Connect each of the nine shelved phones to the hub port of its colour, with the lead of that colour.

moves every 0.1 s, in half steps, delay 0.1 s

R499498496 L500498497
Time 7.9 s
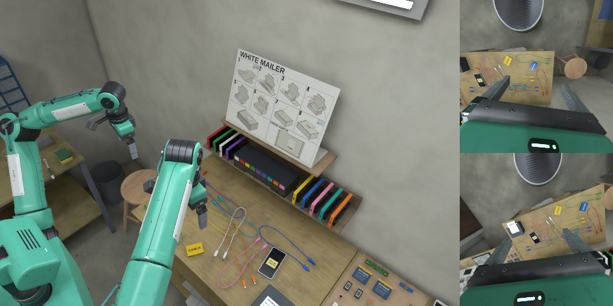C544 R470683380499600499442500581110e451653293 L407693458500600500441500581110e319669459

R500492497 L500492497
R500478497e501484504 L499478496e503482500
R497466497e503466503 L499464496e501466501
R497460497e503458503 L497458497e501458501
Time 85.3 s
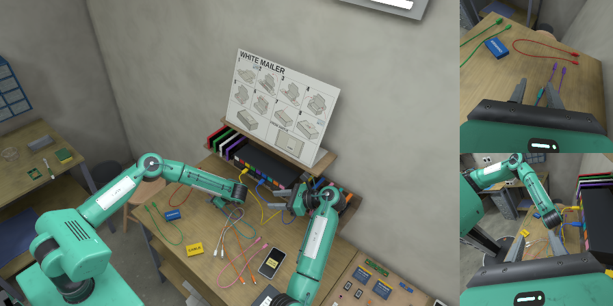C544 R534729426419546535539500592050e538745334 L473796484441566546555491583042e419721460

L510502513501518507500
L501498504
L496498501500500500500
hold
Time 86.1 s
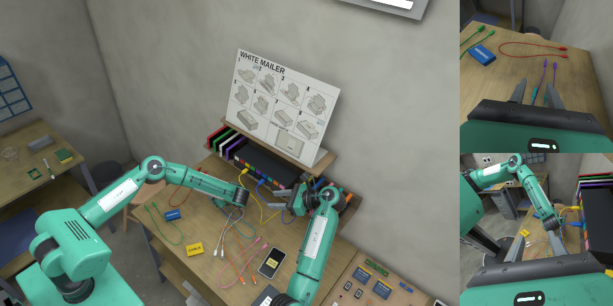C544 R534729426419546535539500592050e538745334 L475797487444562555567495574042e421722458

L514514517501522510500
L511520514500518508500
L505522509500512506500
L501518504
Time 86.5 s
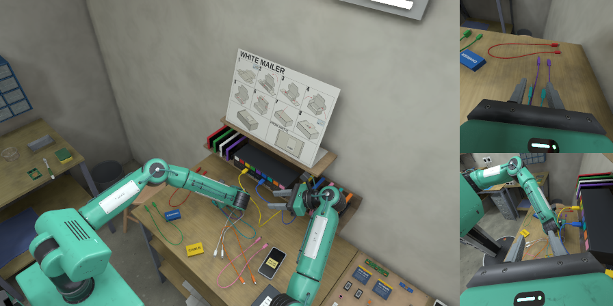C544 R534729426419546535540500592050e538745334 L478800490448558563576499564042e423724456

L499510501
L497504500
hold
hold
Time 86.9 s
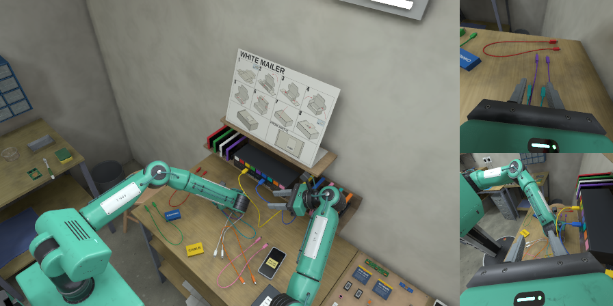C544 R534729426419546535539500592050e538745334 L479804491449557564578500563042e424727456

hold
L503510483500498500477
L509522469500496500500
L514532462500494500500e529534470
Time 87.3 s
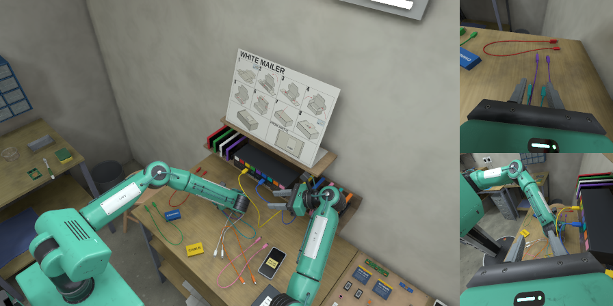C544 R534729426419546535539500592050e538745334 L479805490448557563577500563042e425728455

L511536468501492499500e532536467
L500532486e517532484
R497498500 L487522507
L477512522
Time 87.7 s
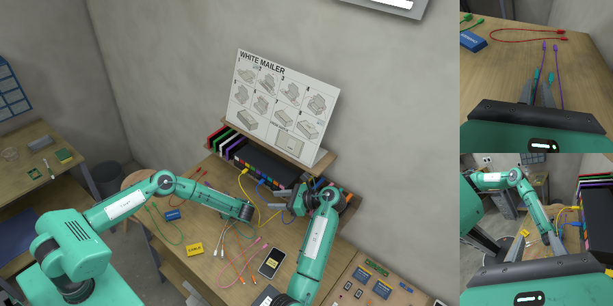C544 R534729426419546535540500592050e538745334 L482812483446557562575500566019e430734450

L472506526
L480502519
L488502511
hold
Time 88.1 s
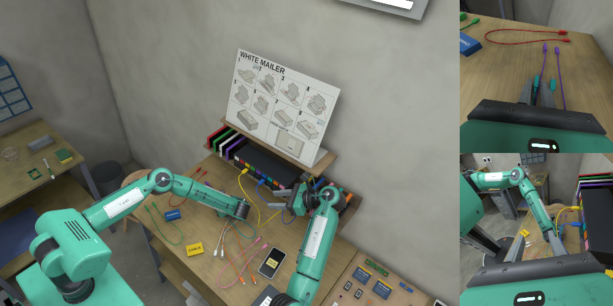C544 R534729426419546535539500592050e538745334 L477814488446557561575499566019e426734454

L496500501
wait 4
L497500500
L497502500
hold
hold
L497502500500500500481
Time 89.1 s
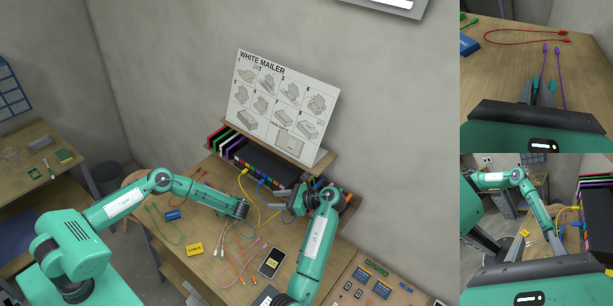C544 R534729426419546535539500592050e538745334 L477815489446557562575500566019e426734454

hold
hold
hold
hold
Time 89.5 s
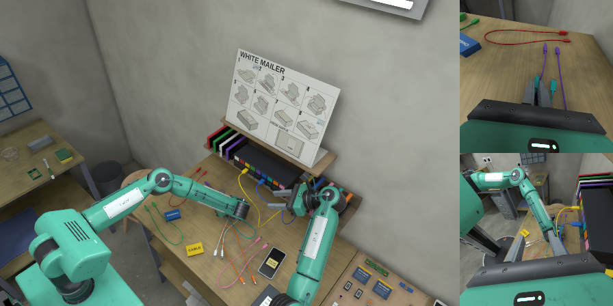C544 R534729426419546535539500592050e537745334 L477815489445557561575500567008e426735454

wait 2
L499496501
L499488501
L497472500
L496462498
L496472498
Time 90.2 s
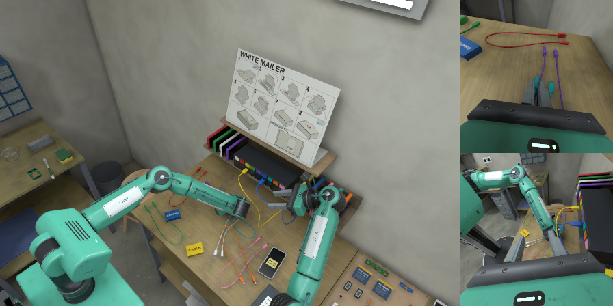C544 R534729426419546535539500592050e537745334 L477811489446557562575499566008e425733455

hold
L497498500
hold
hold
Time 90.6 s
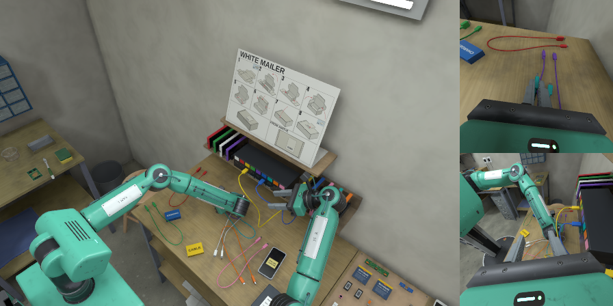C544 R534729426419546535540500592050e538745334 L477809489446557561575500566008e425730456

hold
hold
hold
hold
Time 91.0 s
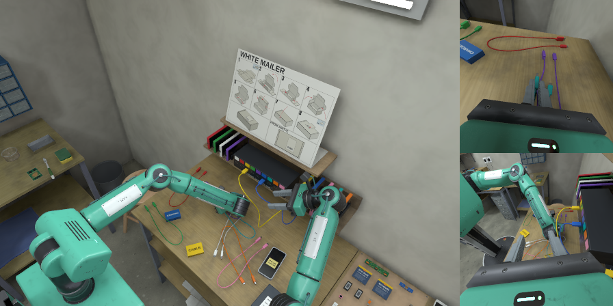C544 R534729426419546535539500592050e538745334 L477809489446557562575499567008e425730456

hold
L497498500
hold
L497492500
L497484500
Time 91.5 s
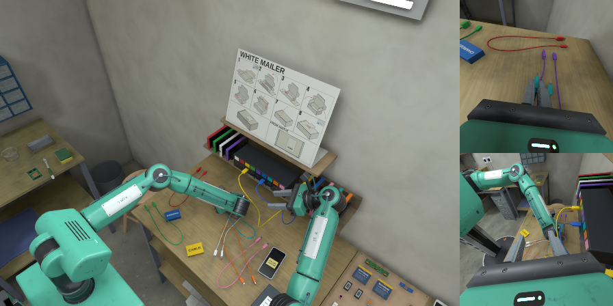C544 R534729426419546535539500592050e538745334 L477809489445557561575499567008e425730456

L499468496496500498500e499478499
L499450490492500494500
L498432483488498490500
L496420476482496484500
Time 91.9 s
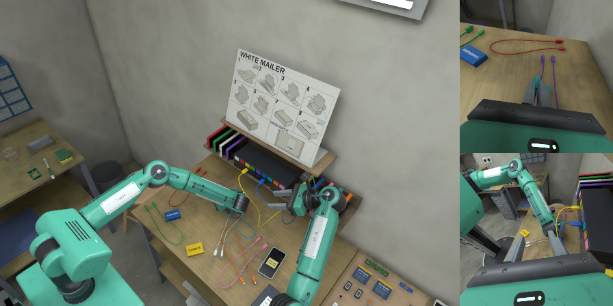C544 R534729426419546535539500592050e538745334 L477802488447560560575500567008e423724457

L498412472478494480500
L499410467477492478500e458444520
L499416467477494478500e463450516
L501424469479494481500e466464513
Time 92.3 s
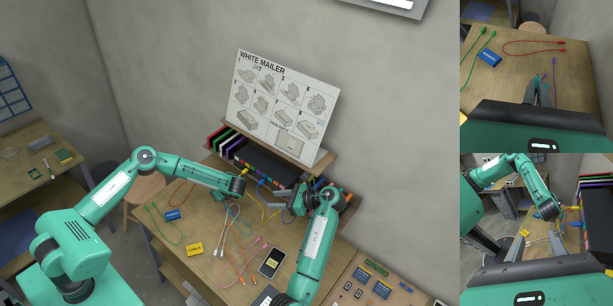C544 R534729426419546535539500592050e538745334 L477784482454575547572499570008e413711462

L501440477483496485500e476478509
L500460486489498491500e487486504
L497478491493498496500
hold
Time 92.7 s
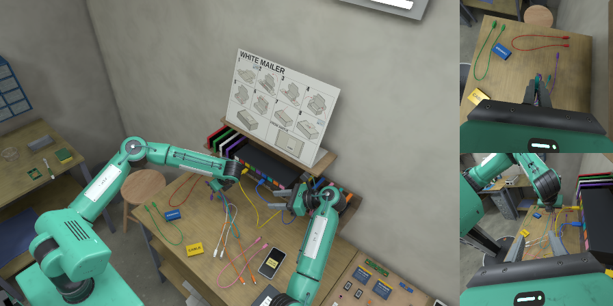C544 R534729426419546535539500592050e538745334 L478771477463585536569500572008e407704464

hold
hold
hold
hold
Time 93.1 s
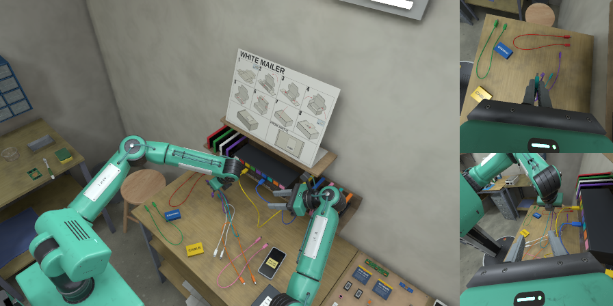C544 R534729426419546535539500592050e538745334 L478770476463586535569500573008e406704465

L497500500
hold
hold
hold
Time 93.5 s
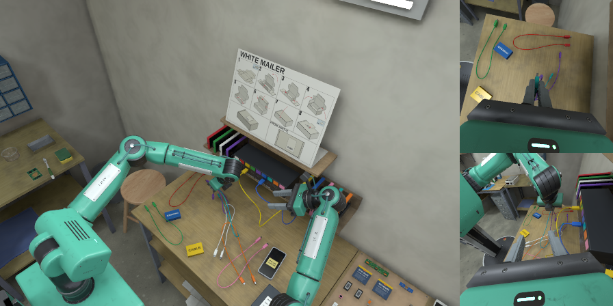C544 R534729426419546535539500592050e538745334 L478770476463586535569500573008e406704465

hold
hold
hold
hold
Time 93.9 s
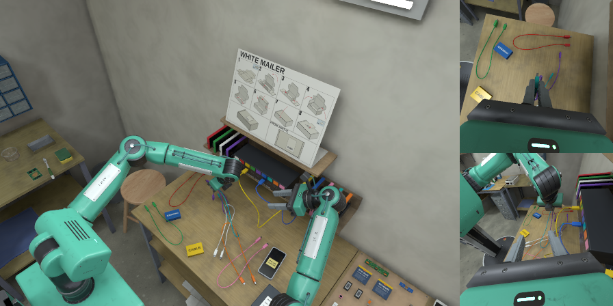C544 R534729426419546535539500592050e538745334 L478770476463586535569500573008e406704465

hold
hold
hold
hold
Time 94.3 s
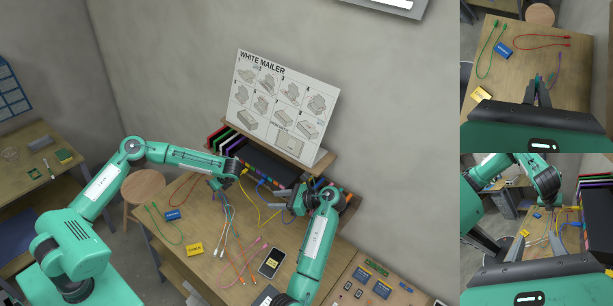C544 R534729426419546535539500592050e538745334 L478770476463586535569500573008e406704465

hold
hold
hold
hold
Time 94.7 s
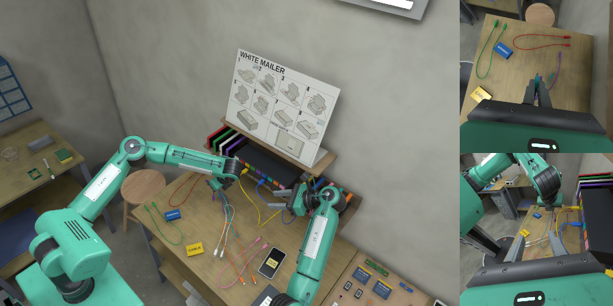C544 R534729426419546535539500592050e538745334 L478770476463586535569500573008e406704465

hold
hold
L497486497503504497500
L499472493506506495500
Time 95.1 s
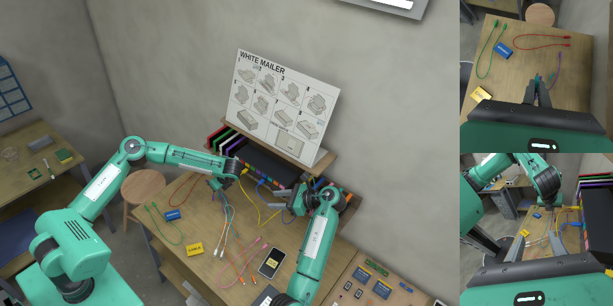C544 R534729426419546535539500592050e538745334 L478770476463586535569500573008e406704465

L499450487512510492500
L499430482516514491500
L501410477522516488500e482440481
L502400476526520487500e479432475
